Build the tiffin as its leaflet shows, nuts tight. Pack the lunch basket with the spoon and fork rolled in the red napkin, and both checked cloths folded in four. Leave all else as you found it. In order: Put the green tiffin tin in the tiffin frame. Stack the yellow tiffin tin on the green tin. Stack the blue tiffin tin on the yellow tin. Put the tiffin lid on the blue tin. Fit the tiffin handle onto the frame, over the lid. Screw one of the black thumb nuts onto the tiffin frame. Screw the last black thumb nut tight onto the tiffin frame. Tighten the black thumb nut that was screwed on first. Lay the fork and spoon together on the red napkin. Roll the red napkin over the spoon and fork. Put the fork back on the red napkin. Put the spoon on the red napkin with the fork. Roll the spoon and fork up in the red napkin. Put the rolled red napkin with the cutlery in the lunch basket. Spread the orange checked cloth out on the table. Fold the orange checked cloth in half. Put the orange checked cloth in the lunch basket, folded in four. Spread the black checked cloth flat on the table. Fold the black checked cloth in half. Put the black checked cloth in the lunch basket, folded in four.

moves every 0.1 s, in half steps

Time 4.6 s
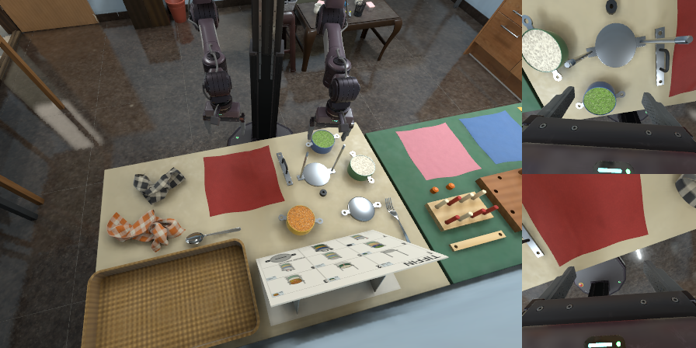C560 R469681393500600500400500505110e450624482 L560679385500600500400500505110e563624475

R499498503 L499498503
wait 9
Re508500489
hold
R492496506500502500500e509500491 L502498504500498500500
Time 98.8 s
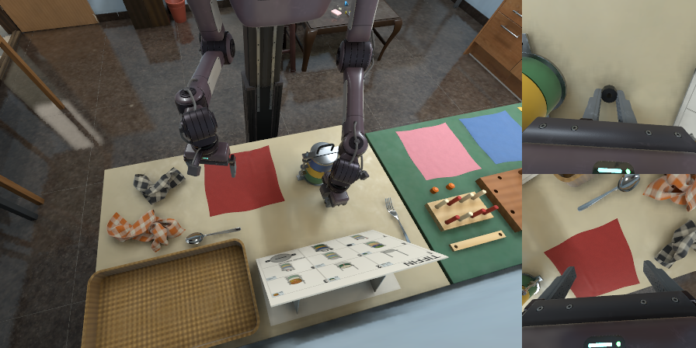C560 R465667341500600500400500510110e467621430 L561711337499600500519500402023e572621419

L501468497
L501470497
L501466497
L502446499
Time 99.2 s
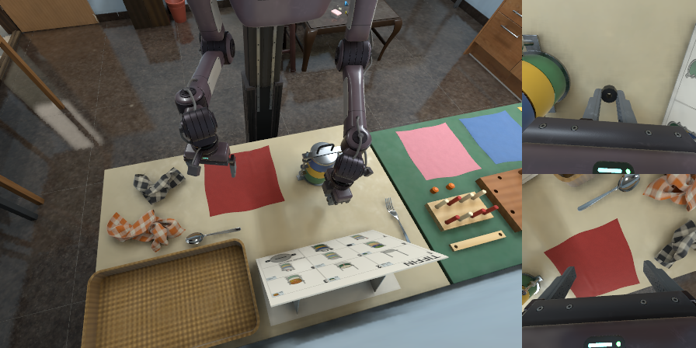C560 R465667341500600500400500510110e467621430 L562703336499600500519500402023e572622421

L500426500
L499418503
L499418503
L501418502
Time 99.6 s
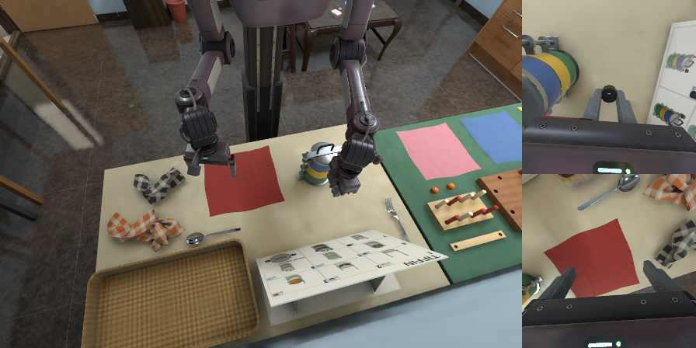C560 R465667341500600500400500510110e467621430 L562685336499600500519500402023e569623425

L500418500
L500418500
L501420502
L500418500e476496483
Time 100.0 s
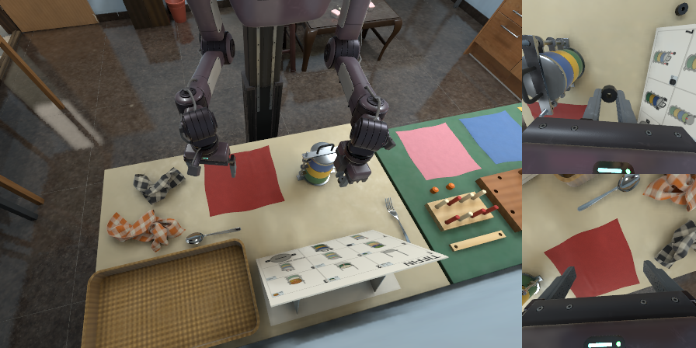C560 R465667341500600500400500510110e467621430 L562667336499600500519500402023e564623425

L500424500e475494481
L501454502e487496487
Le496498493
L501498502
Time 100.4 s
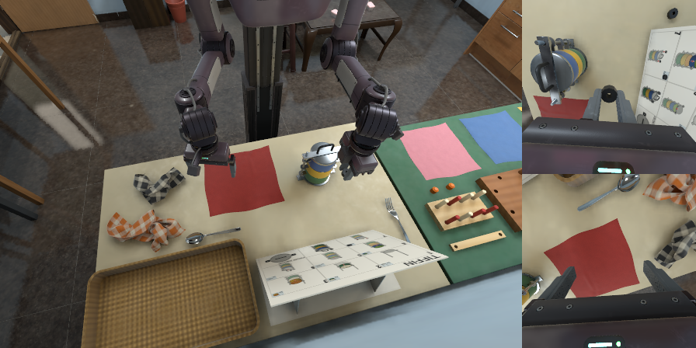C560 R465667341500600500400500510110e467621430 L562659336499600500519500402023e561622423

hold
L501502502500502500500
L500512500499514498500
L502522499499526498500
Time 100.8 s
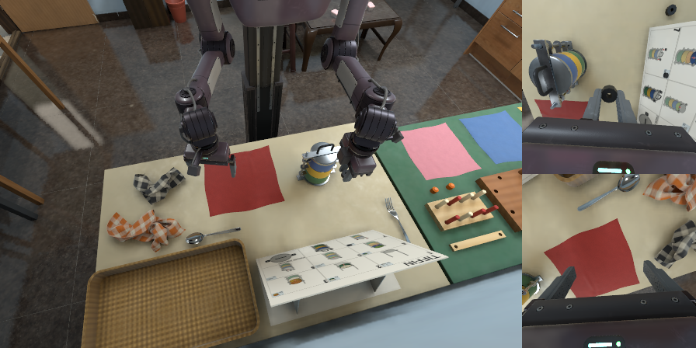C560 R465667341500600500400500510110e467621430 L562661335500600500511500401023e561622423

L504526498500532500500
L503526496498532501500
L503528496498532501500
L504528498500532500500
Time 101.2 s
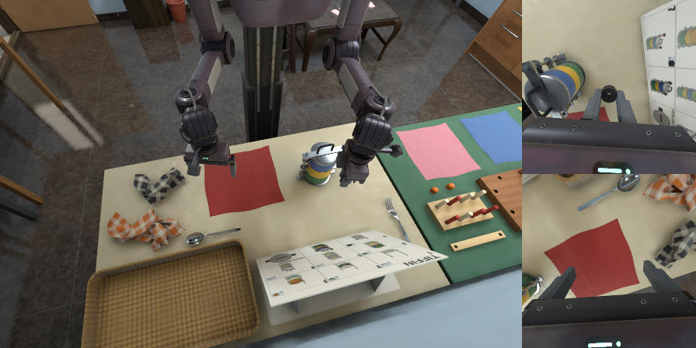C560 R465667341500600500400500510110e467621430 L562667334500600500487500401023e562622423

L504526498500532500500
L502526499500532500500
L502528499500532500500
L503528496500532500500
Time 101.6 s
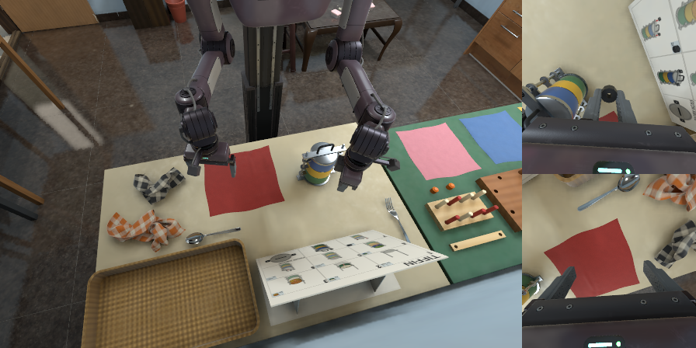C560 R465667341500600500400500510110e467621430 L563674333500600500462500407023e565622421

L503526496500532500500
L504526498500532500500
L504526498498532501500
L503526496498530501500
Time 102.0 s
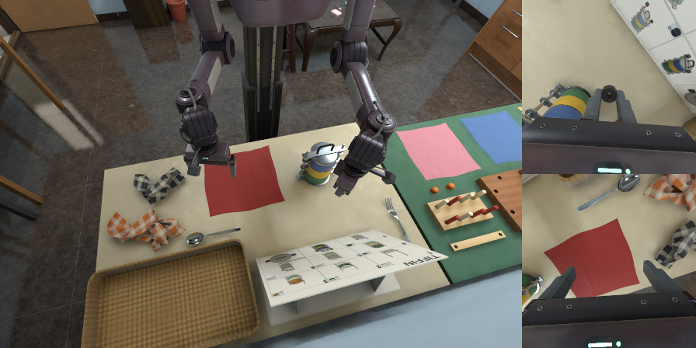C560 R465667341500600500400500510110e467621430 L564680332500600500441500420023e568621419

L501526497500530500500
L502526499500532500500
L504526498500532500500
L504528498500532500500e529490477
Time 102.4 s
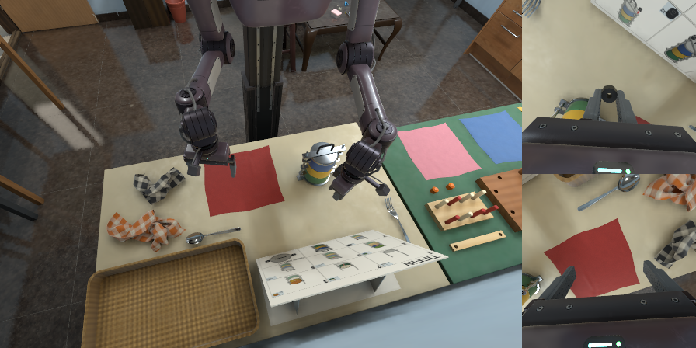C560 R465667341500600500400500510110e467621430 L564686331500600500423500436023e572620417

L503528496500532500500
L503526496498532501500
L501526497498532501500
L502524499500530500500
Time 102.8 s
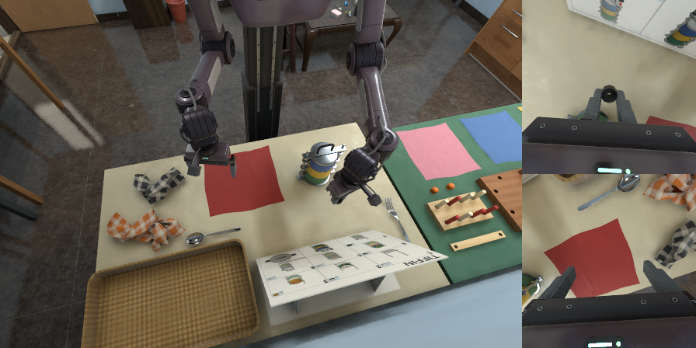C560 R465667341500600500400500510110e467621430 L565693330500600500409500457023e578618413

L502512499500518500500
hold
hold
hold
hold
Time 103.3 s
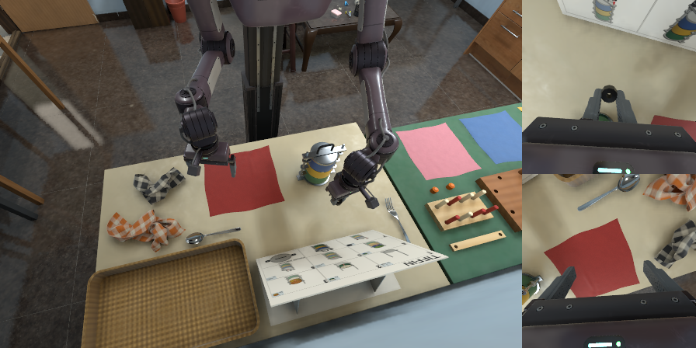C560 R465667341500600500400500510110e467621430 L565694330500600500407500462023e580618412

Le514492482
L498498501e528482471
Le531478467
L501500502e531476467
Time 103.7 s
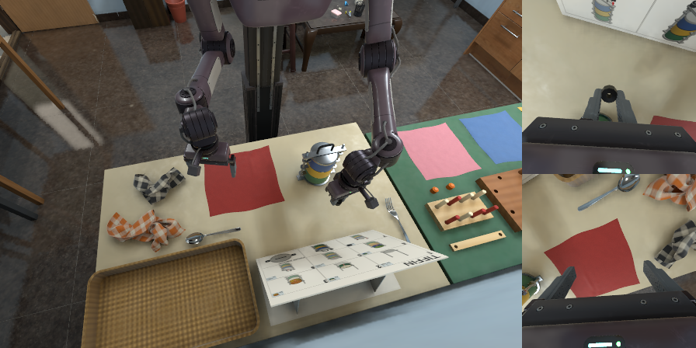C560 R465667341500600500400500510110e467621430 L565694330500600500407500462023e584615407

Le532474466
Le531470467
Le529468468
Le528468466
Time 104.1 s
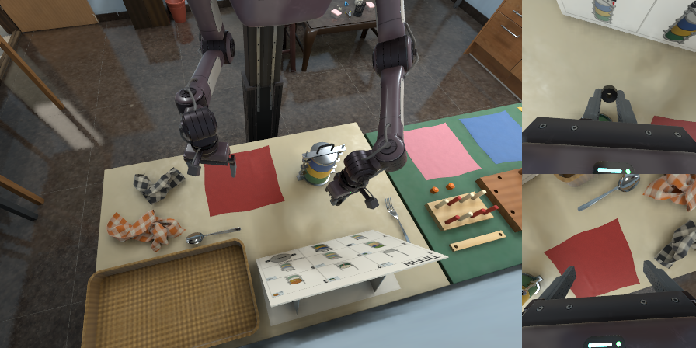C560 R465667341500600500400500510110e467621430 L565694330500600500407500462023e591609401

Le526468467
Le522466467
Le520464468
L499498503e515462468
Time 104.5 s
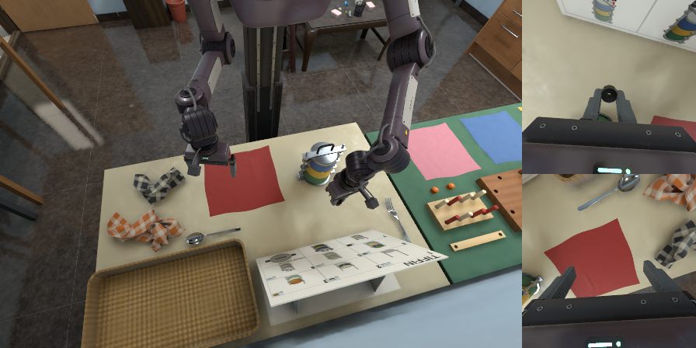C560 R465667341500600500400500510110e467622430 L565694330500600500408500462023e597602394

Le514462469
Le511462468
Le506462468
Le505460469
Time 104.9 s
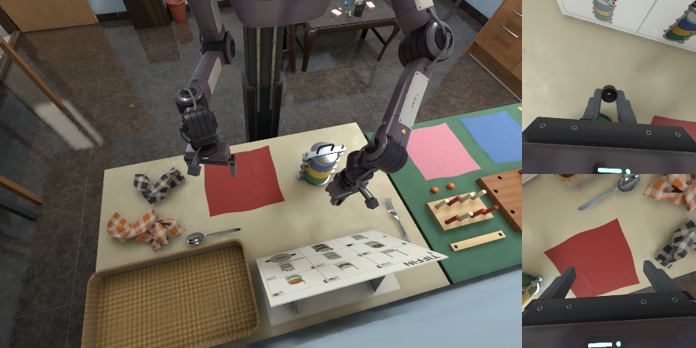C560 R465667341500600500400500510110e467621430 L565694330500600500408500462023e600593388

Le500460469
Le498460470
Le494460470
L500498504e492458470
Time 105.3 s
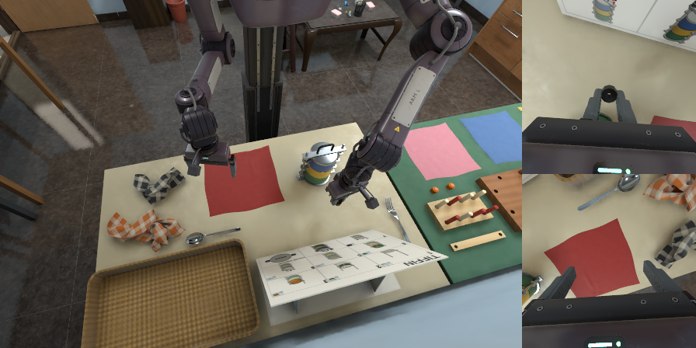C560 R465667341500600500400500510110e467622430 L565694330500600500408500462023e601584381

Le488460470
Le484462472
Le484468477
L501498502
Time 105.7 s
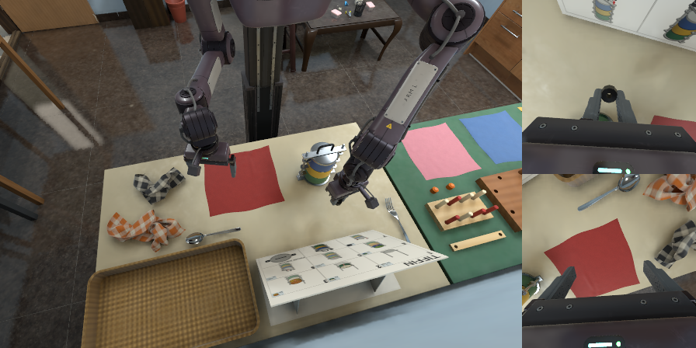C560 R465667341500600500400500510110e467621430 L565694330500600500407500462023e598576376

hold
hold
R509508500487494500500 L501482506500502500500
R518518496476488501500 L503466510500504500500e521492507
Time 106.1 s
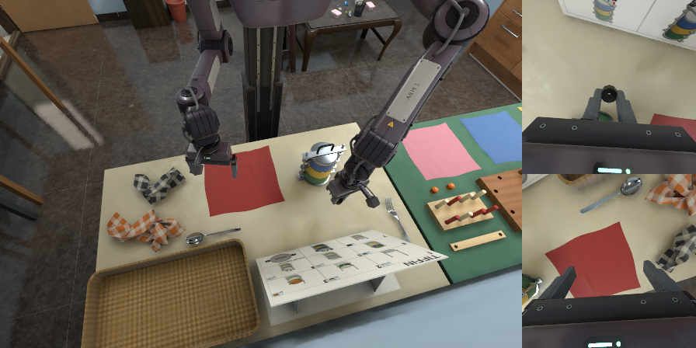C560 R466669341500600494400500507110e465621432 L565691330500600500407500463023e599575376

R521520497471486501500 L504458512500504500500
R522520496470486499500 L502460513500504500500
R524520495470486499500 L500460509500504500500
R524520495472486498500 L500462509500504500500
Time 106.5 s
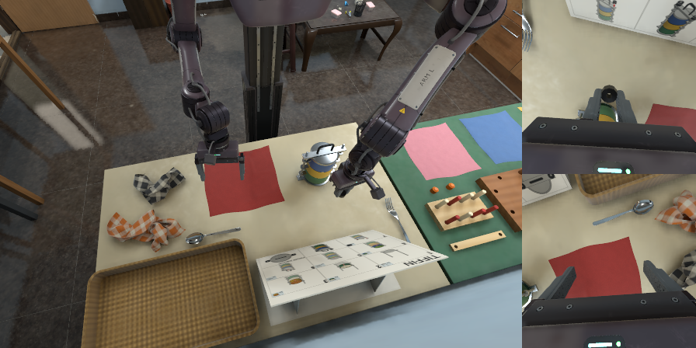C560 R472673340501596472400500496110e441617438 L565683332500600500406500466023e605571378

R524520495471484496500 L502462508500504500500
R525520497471484496500 L503462510502504499500
R529514508477482494500 L504460512502504499500
R536506518479476490500 L502462513500504500500
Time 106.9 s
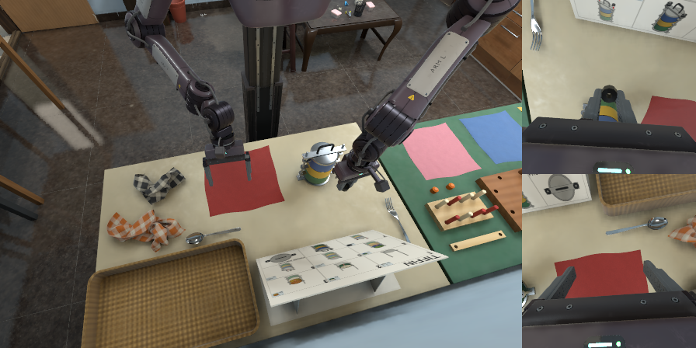C560 R478677340510589456402502482110e416608431 L566674334500600500405500469023e609566379

R540502523483474488500 L504462512500504500500
R540502523483474488500 L504462513500504500500
R539504521482474486500 L501460511500504500500e513474505
R538504519482474486500 L503462510500504500500e510474502
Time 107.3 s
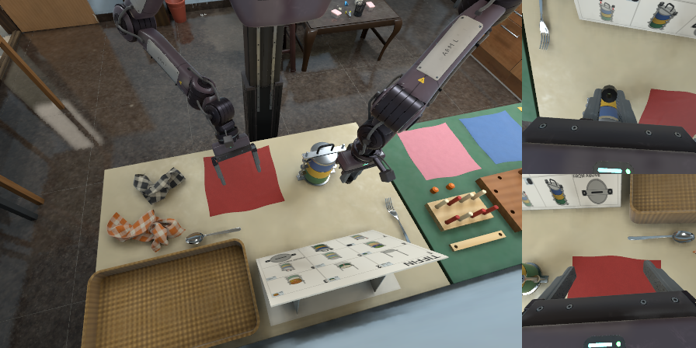C560 R486678344528581448408508462110e410603432 L566666336500600500404500472023e613561380

R539504521485474487500 L503462510500504500500
R537504522485474487500 L502464513500504500500
R538504523483474488500 L503476525
R538504523483474488500 L505492538500502500500
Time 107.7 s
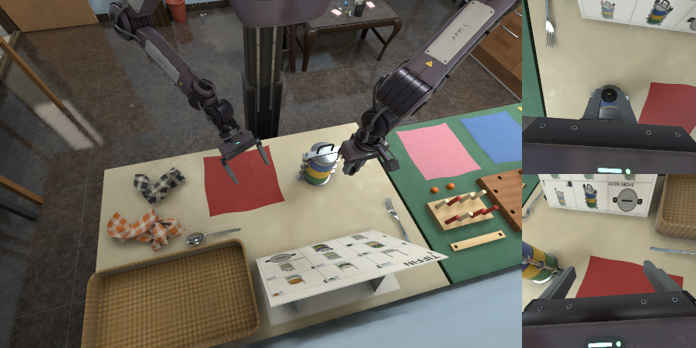C560 R495679349546571446418510443110e408601431 L567660340500600500403500474023e617557382

R538502523483474488500 L507500541500502500500
R539502525485474487500 L507500541
R538502523485476487500 L505498542500502500500
R538502523485476487500 L505500542
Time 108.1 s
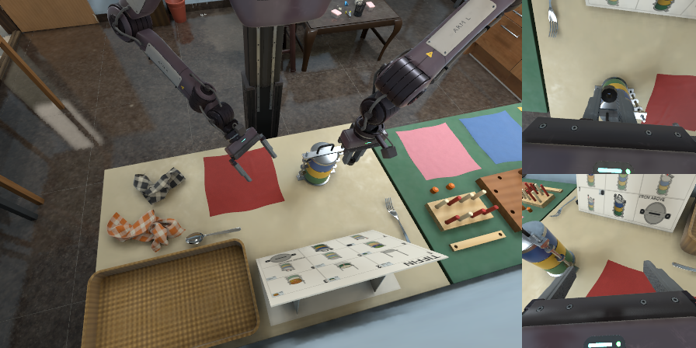C560 R504680353562559449432509427110e407601430 L568660349500600500403500476023e621557387

R538502523483474488500 L505500542500502500500e517492516
R537502526483474488500 L505500542
R537502526484474486500 L505498542500502500500
R537502526485474487500 L506498544
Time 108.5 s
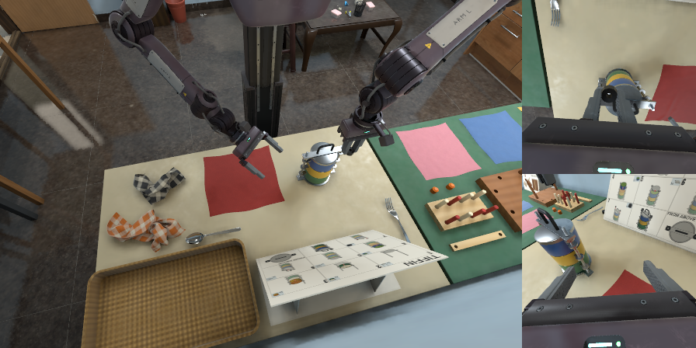C560 R512681359577546456449505414110e409603426 L569660358500600500403500477023e625557391

R537502526485474487500 L505500542502502499500
R537504526484474486500 L505500542
R540504523488478484500 L505500542500502500500
R545506518492480479500 L505498542
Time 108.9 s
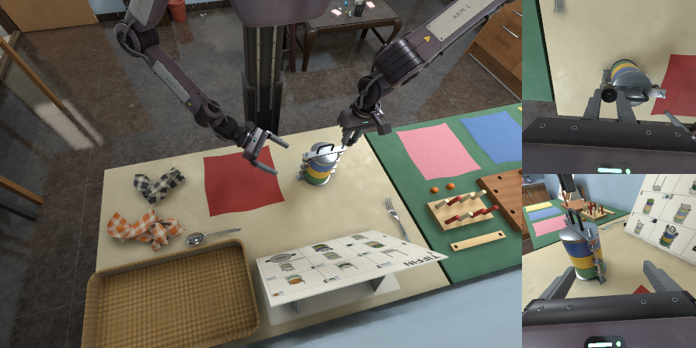C560 R521682364589532467465501406110e412607421 L570660367500600500402500478023e629557395

R549508518495480476500 L505498542
R549508518495482476500 L506502539500502500500
R547506519493482477500 L503514525
R547506519493480477500 L500526509
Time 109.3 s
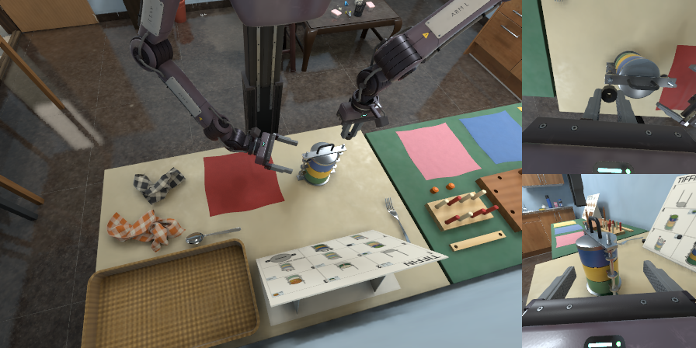C560 R532684368597513480479501402110e421614414 L572662373500600500402500479023e631558400

R545506518495480476500 L498532501e493510490
R541506515496482478500 L498532501
R525504510496490487500 L498518501
R507500505498496496500
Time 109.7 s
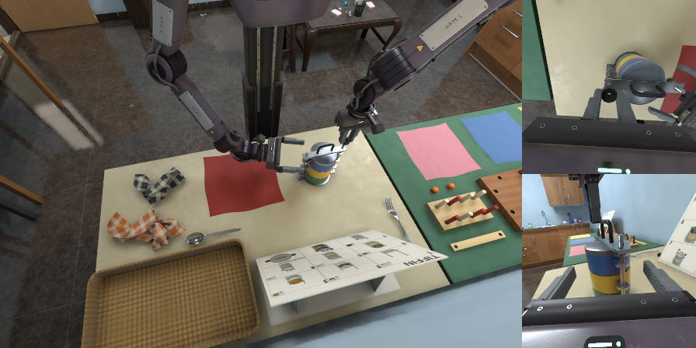C560 R540685370599500490490500401110e432618405 L572668373500600500402500479023e630561398

hold
hold
hold
hold
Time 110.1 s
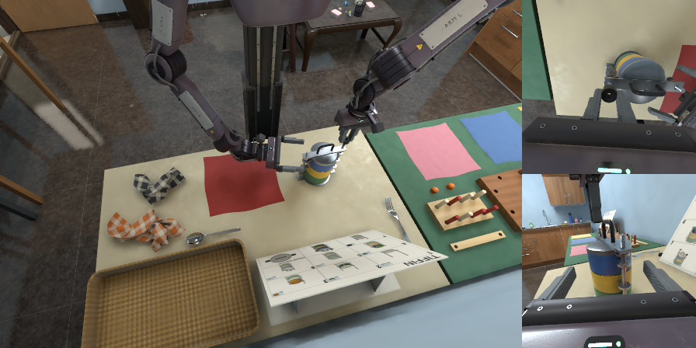C560 R539685370600500490490500400110e432618405 L571667373500600500402500479023e630561398

R499500498
R499500498 L499500498
hold
hold
hold
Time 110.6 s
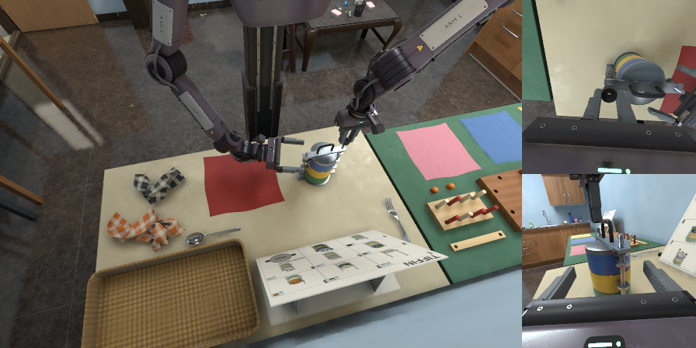C560 R539685370600500490490500400110e432618405 L572668373500600500402500479023e630561398

R515498499 L497500504
R532498497 L497504504
R538498497 L499506503
R539500498 L501504502
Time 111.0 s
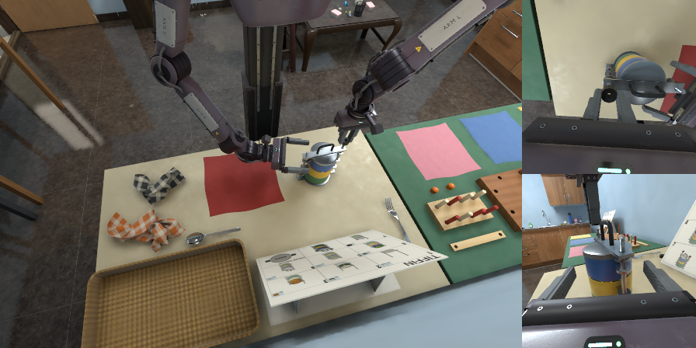C560 R545685369600500490490500400110e436620404 L571668373500600500402500479023e630561398

R538500499 L499504503
R538498499 L499504503
R537498498 L496504502
R534498497 L496504502
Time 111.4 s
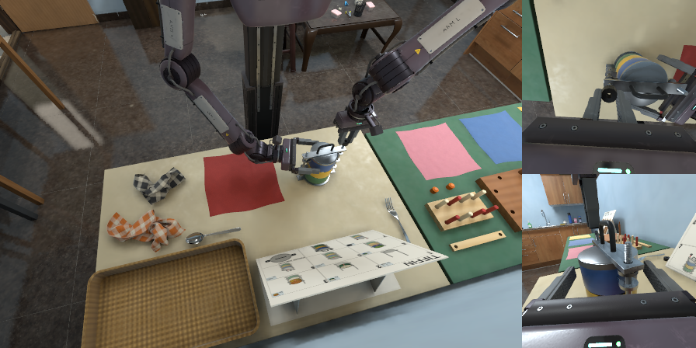C560 R554685368600500490490500400110e442621402 L571670373500600500402500479023e630562398

R520498499
R505498502
hold
hold
hold
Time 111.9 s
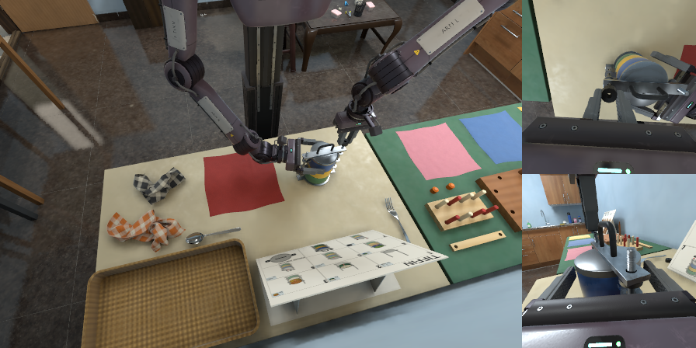C560 R557685368600500490490500400110e445622402 L571670373500600500402500479023e629562398

hold
R496500502
L499498503
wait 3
R498498501500500500482
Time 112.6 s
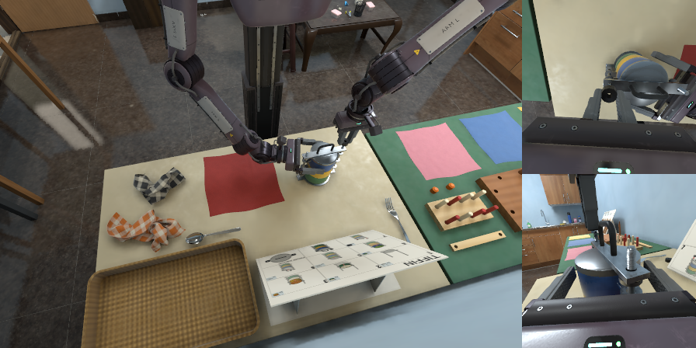C560 R556685368600500490490500400110e444622402 L571670373500600500402500479023e630562398

hold
hold
hold
R499498503
hold
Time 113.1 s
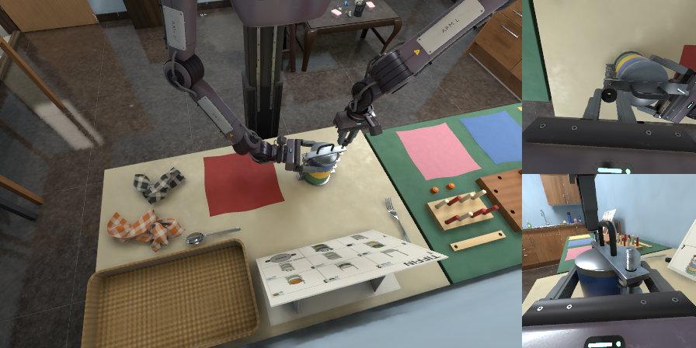C560 R556685368600500490490500400095e444622402 L571670373500600500402500479023e630562398

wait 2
R499498503499500498495
hold
L498502501
L498504501
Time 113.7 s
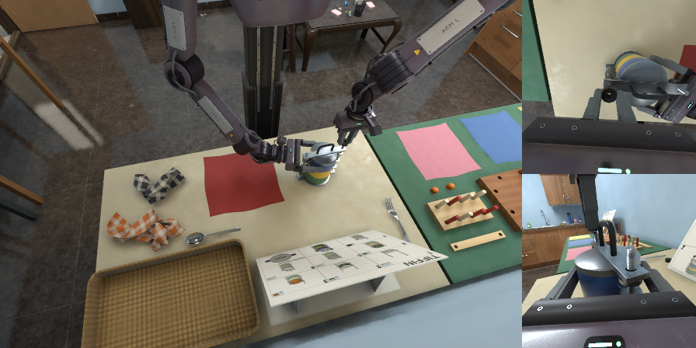C560 R556685368600500490490500400095e445622402 L571670373500600500402500479023e629562398

L498504501
L499504503
L497504504
L499504503
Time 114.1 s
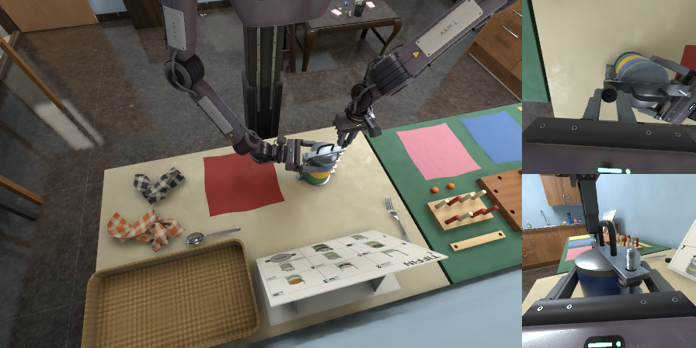C560 R556685368600500490490500400095e445622402 L571671373500600500402500479023e629563398

hold
hold
hold
L496500502
L496502502
